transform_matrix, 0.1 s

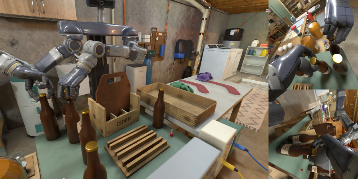R 388 -405 216, 53 14 -84, -20 98 4, 24, tips 15 23 124, 24 64 125, 7 60 126, -10 40 66, -22 39 60. L 467 -313 215, -8 -8 -99, -44 90 -4, 22, tips 15 -26 124, 24 -63 125, 6 -62 125, -10 -40 65, -21 -39 59. Base. Camera 1034 -359 463, -78 51 -36, 53 85 3
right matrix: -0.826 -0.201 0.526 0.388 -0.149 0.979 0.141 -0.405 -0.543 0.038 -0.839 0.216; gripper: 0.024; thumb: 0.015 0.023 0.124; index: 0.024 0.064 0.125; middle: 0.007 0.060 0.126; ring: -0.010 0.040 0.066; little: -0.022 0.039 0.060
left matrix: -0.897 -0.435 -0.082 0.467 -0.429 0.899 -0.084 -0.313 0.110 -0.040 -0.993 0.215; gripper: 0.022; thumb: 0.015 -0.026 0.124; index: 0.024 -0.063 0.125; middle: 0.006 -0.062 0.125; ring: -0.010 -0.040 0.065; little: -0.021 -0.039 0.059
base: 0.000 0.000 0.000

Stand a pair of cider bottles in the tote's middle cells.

right matrix: -0.826 -0.201 0.526 0.388 -0.149 0.979 0.140 -0.405 -0.543 0.038 -0.839 0.216; gripper: 0.006; thumb: 0.017 0.048 0.117; index: 0.022 0.052 0.122; middle: 0.006 0.051 0.121; ring: -0.010 0.040 0.063; little: -0.021 0.040 0.058
left matrix: -0.897 -0.435 -0.082 0.467 -0.429 0.899 -0.084 -0.313 0.111 -0.041 -0.993 0.215; gripper: 0.006; thumb: 0.016 -0.043 0.119; index: 0.023 -0.055 0.124; middle: 0.006 -0.056 0.122; ring: -0.010 -0.040 0.062; little: -0.020 -0.040 0.056
